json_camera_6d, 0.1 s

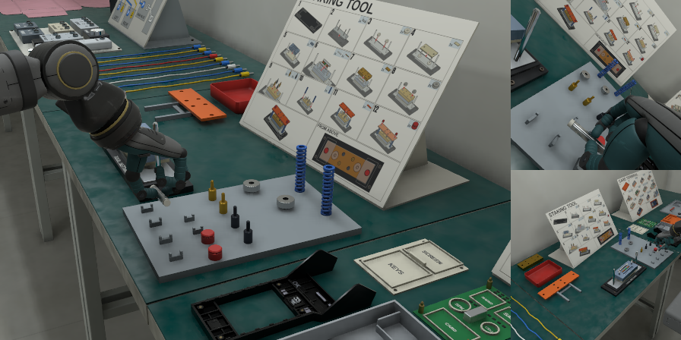R -123 38 791, -1 90 43, 91 -17 38, 0, tips 15 29 90, 16 46 92, 6 37 55. Base. Camera 434, 1 -91 -42
{"arm": {"position": [-0.123, 0.038, 0.791], "rotation": [-0.413, -0.392, 0.822, 0.911, -0.168, 0.377], "gripper": 0.000, "thumb": [0.015, 0.029, 0.090], "index": [0.016, 0.046, 0.092], "middle": [0.006, 0.037, 0.055]}, "base": [0.000, 0.000, 0.000]}

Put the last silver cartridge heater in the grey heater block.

{"arm": {"position": [-0.143, -0.008, 0.832], "rotation": [-0.426, -0.383, 0.819, 0.905, -0.174, 0.389], "gripper": 0.000, "thumb": [0.015, 0.032, 0.089], "index": [0.016, 0.043, 0.089], "middle": [0.006, 0.037, 0.055]}, "base": [0.000, 0.000, 0.000]}
